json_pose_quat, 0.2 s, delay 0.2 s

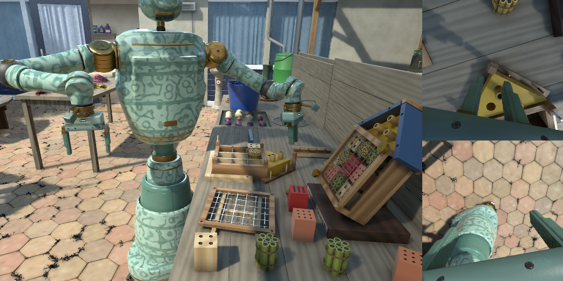R 346 -330 164, 0 0 -100, -20 -98 0, 110. L 444 427 131, 12 6 -99, 53 -85 1, 29. Base. Camera 1301 -296 514, -87 37 -34, 39 92 1
{"right": {"position": [0.346, -0.330, 0.164], "rotation": [0.002, 0.995, -0.103, -0.001], "gripper": 0.110}, "left": {"position": [0.444, 0.427, 0.131], "rotation": [0.014, -0.959, -0.276, -0.065], "gripper": 0.029}, "base": [0.000, 0.000, 0.000]}

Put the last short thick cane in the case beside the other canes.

{"left": {"position": [0.453, 0.527, 0.132], "rotation": [0.037, -0.951, -0.272, -0.141], "gripper": 0.032}}
